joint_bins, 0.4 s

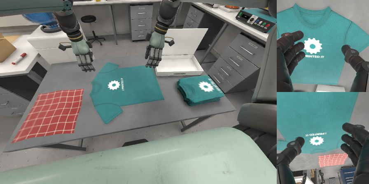R joints 126 32 -118 88 -71 44 -33, 561 -151 984, -10 29 -95, -99 -5 9, 72, tips 0 -46 145, 23 44 147, 0 44 147, -23 44 147. L joints 124 20 -127 75 -76 37 -40, 626 195 955, 0 0 -100, 100 0 0, 73, tips 0 46 145, 23 -44 147, 0 -44 147, -23 -44 147. Torso joints 601. Base. Head -10 55. Camera 127 -13 1317, 56 -10 -82, -17 -98 0

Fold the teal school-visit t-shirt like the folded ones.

149 107 97 121 125 125 122 148 128 128 128 128 128 128 128 128 128 128 128 128 128 128 128 128 128 128 128 147 128 128 128 128 128 128 128 128 128 128 128 128 128 128 128 128 128 128
